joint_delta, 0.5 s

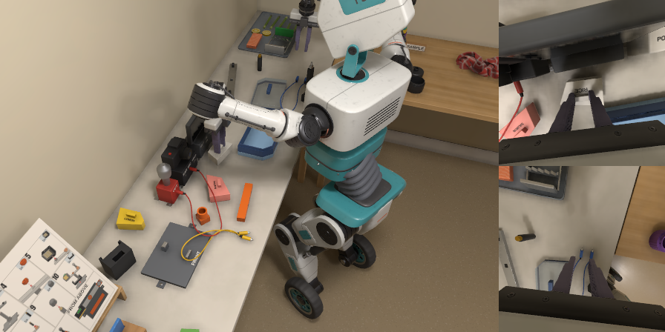R joints 119 41 -119 74 -67 86 -95, 550 -309 946, 2 1 -100, -85 -53 -3, 30. L joints -41 130 25 119 108 -58 73, 389 299 833, 0 0 -100, 44 -90 0, 32. Torso joints 277. Base. Camera -542 977 1928, 52 -46 -72, -66 -75 0

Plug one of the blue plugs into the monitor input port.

L524490489534491497521497 B500500500
